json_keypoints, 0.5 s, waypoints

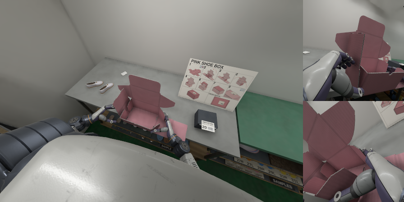R 372 94 893, 1 99 -15, 100 -1 5, 96, tips 42 -29 112, 21 131 107, 4 130 108, -13 131 105, -31 127 81. L 310 342 941, 28 -86 -44, -89 -5 -46, 71, tips 15 -4 124, 21 -90 125, 4 -90 125, -12 -90 121, -28 -91 109. Base. Head 21 56. Camera 113 24 1531, 53 20 -82, 35 -94 0
{"right": {"points": [370.3, -24.8, 911.8, 314.0, 94.0, 890.3, 429.8, 93.4, 896.3], "thumb": [42.4, -29.0, 111.9], "index": [21.3, 130.7, 106.6], "middle": [4.0, 130.3, 107.9], "ring": [-12.9, 130.9, 104.6], "little": [-31.2, 127.0, 80.6]}, "left": {"points": [277.1, 444.4, 993.3, 269.9, 339.3, 919.9, 350.9, 344.1, 961.9], "thumb": [14.7, -3.8, 124.4], "index": [21.0, -90.2, 125.1], "middle": [4.3, -90.1, 124.9], "ring": [-12.3, -90.3, 121.3], "little": [-27.5, -90.8, 108.6]}, "base": [0.0, 0.0, 0.000], "head": [0.359, 0.971]}

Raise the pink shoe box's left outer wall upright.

{"right": {"points": [369.5, -25.3, 890.2, 313.3, 95.2, 880.7, 429.3, 93.3, 879.3], "thumb": [43.2, -27.7, 112.4], "index": [21.6, 130.2, 106.7], "middle": [4.0, 130.4, 107.7], "ring": [-12.8, 130.9, 104.5], "little": [-36.2, 129.9, 75.7]}, "left": {"points": [254.8, 417.4, 967.4, 275.2, 295.1, 934.2, 353.9, 340.9, 939.0], "thumb": [15.0, -4.0, 124.5], "index": [21.9, -90.7, 124.4], "middle": [4.3, -90.3, 124.9], "ring": [-12.3, -90.4, 121.8], "little": [-27.9, -92.3, 108.1]}}
